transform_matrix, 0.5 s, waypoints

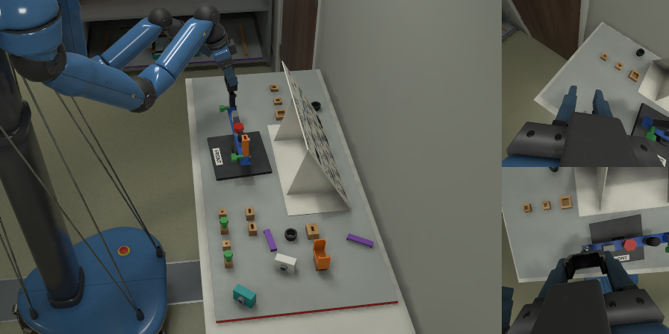R 522 194 254, 29 3 -96, 8 -100 0, 64. L 456 395 225, 62 30 -73, 44 -90 0, 31. Base. Camera 387 -1350 1348, 9 71 -70, 99 -12 0
right matrix: 0.953 0.077 0.293 0.522 0.073 -0.997 0.025 0.194 0.294 -0.002 -0.956 0.254; gripper: 0.064
left matrix: 0.652 0.436 0.620 0.456 0.317 -0.900 0.299 0.395 0.688 0.001 -0.725 0.225; gripper: 0.031
base: 0.000 0.000 0.000

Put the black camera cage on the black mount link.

right matrix: 0.953 0.077 0.293 0.523 0.073 -0.997 0.027 0.193 0.294 -0.004 -0.956 0.251; gripper: 0.053
left matrix: 0.652 0.436 0.620 0.456 0.317 -0.900 0.299 0.395 0.689 0.001 -0.725 0.225
